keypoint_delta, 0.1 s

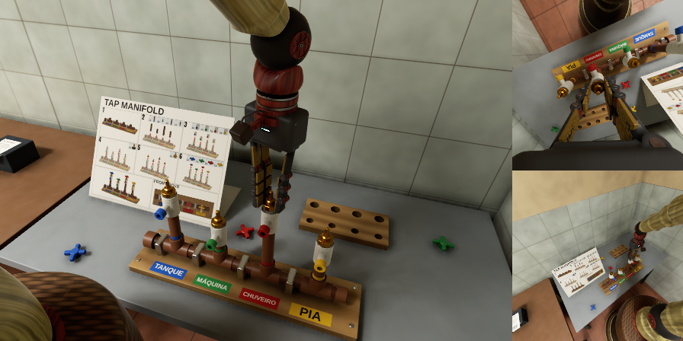R 34 382 469, 0 100 0, -79 0 61, 27. Base. Camera 638, 1 57 82, 100 -2 0

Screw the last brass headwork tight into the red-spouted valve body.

R500503501471499508528499489 B500500500
